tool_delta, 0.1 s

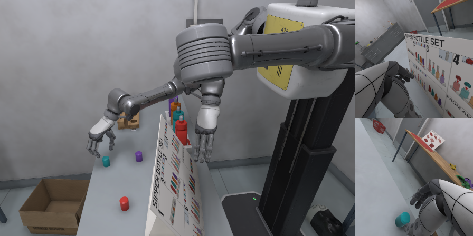R -308 615 761, 0 100 1, -78 1 -62, 44, tips 14 21 134, 26 81 136, 7 81 135, -11 43 71. L 85 488 626, 0 100 0, 20 0 98, 104, tips 9 10 133, 25 -112 135, 6 -113 135, -11 -113 131. Base. Camera 696, 0 51 86, 100 -1 0

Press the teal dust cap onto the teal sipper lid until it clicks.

R500501511500500500501t500499501m500500500r500500501 L500500500t500500500m500500500r500500500 B500500500
